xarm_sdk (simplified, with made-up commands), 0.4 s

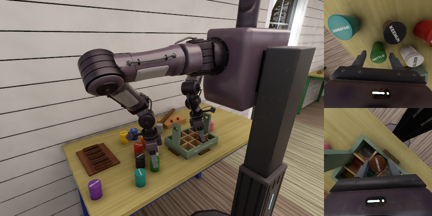R 220 -24 66, -22 -22 -95, -71 70 0, 53. L 223 294 57, -7 -12 -99, 87 -49 0, 68. Base. Camera -340 669 575, 75 -55 -37, -60 -80 0
right.set_servo_cartesian([220.1, -24.1, 66.3, -179.9, -18.1, -134.5])
right.set_gripper_position(413)
left.set_servo_cartesian([223.5, 293.9, 56.7, 180.0, 7.8, 60.3])
left.set_gripper_position(527)
base.move(0.0, 0.0, 0.0)

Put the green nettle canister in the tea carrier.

right.set_servo_cartesian([220.2, -24.1, 66.2, -180.0, -18.1, -134.5])
left.set_servo_cartesian([224.5, 293.8, 56.5, 180.0, 7.9, 60.3])
left.set_gripper_position(318)
base.move(-0.1, 0.0, 0.0)
